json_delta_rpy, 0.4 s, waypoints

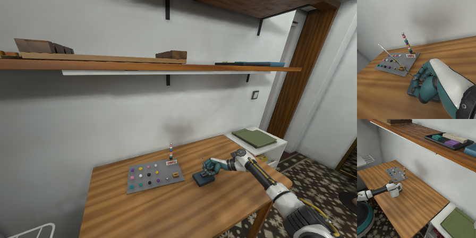R 491 -440 71, 5 82 -57, 100 -6 0, 0, tips 18 38 106, 19 53 108, 7 45 63, -10 43 56, -22 42 51. Base. Camera 104 -50 628, 80 -44 -40, -47 -88 2

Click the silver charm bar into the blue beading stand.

{"arm": {"position": {"x": 16.0, "y": 0.5, "z": -8.7}, "rotation": {"roll": 3.4, "pitch": -2.5, "yaw": -2.8}, "thumb": {"thumb_x": 1.3, "thumb_y": 5.2, "thumb_z": -2.3}, "index": {"index_x": 1.0, "index_y": -4.9, "index_z": -3.0}, "middle": {"middle_x": 0.0, "middle_y": -0.2, "middle_z": 0.7}, "ring": {"ring_x": -0.1, "ring_y": 0.2, "ring_z": -0.2}, "little": {"little_x": 0.6, "little_y": -0.8, "little_z": 0.5}}, "base": {"forward": 0.2, "left": -0.3, "turn_left": 0.0}}
